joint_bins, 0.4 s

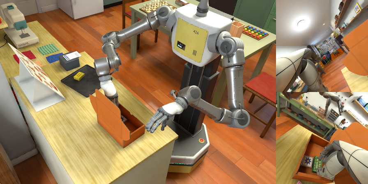R joints 52 41 -47 102 75 -66 -14, 650 -77 123, 0 0 -100, 29 96 0, 24, tips 15 31 134, 26 70 135, 6 70 135, -11 43 72. L joints 20 38 -24 125 -4 -65 48, 667 263 242, 61 -1 -79, -79 2 -61, 104, tips 9 10 133, 24 -110 136, 7 -112 135, -11 -113 131. Torso joints 790. Camera 1231 710 1096, -52 -53 -67, -74 68 4

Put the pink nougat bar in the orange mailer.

106 148 147 124 138 144 126 111 127 121 128 128 135 128 128 135 128 128 128 128 128 128 128 128 128 129 128 255 128 128 128 128 128 128 128 128 128 128 128 128 128
